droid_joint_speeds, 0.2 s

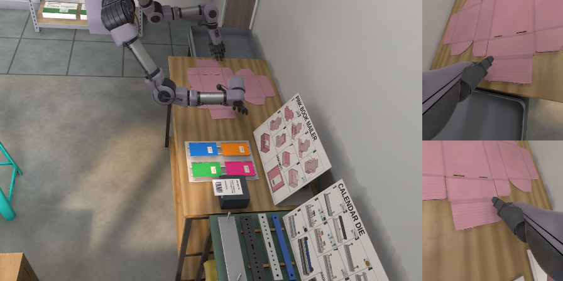R joints 28 17 68 -153 89 126, 539 -281 847, -26 -28 -92, 62 69 -38, 27, tips 55 104 75, 30 140 101, 5 153 102, -20 145 97, -44 122 85. L joints 24 21 75 -149 90 128, 512 295 847, -25 28 -93, -62 69 38, 28, tips 56 -104 74, 30 -140 101, 5 -154 102, -20 -144 97, -44 -122 85. Torso joints 493. Base. Camera 123 -1489 2039, 19 65 -73, 98 -13 14

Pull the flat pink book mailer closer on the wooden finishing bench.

[0.00, -0.04, -0.19, -0.03, -0.18, -0.07, 0.71, 0.000, 0.000, 0.000, 0.000, 0.000, 0.000, 0.000, 0.000, 0.000, 0.000, 0.000, 0.000, 0.000, 0.000, 0.000, 0.00, -0.05, -0.18, -0.04, -0.17, -0.08, 0.71, 0.000, 0.000, 0.000, 0.000, 0.000, 0.000, 0.000, 0.000, 0.000, 0.000, 0.000, 0.000, 0.000, 0.000, 0.000, 0.001, 0.000, 0.000, 0.00]
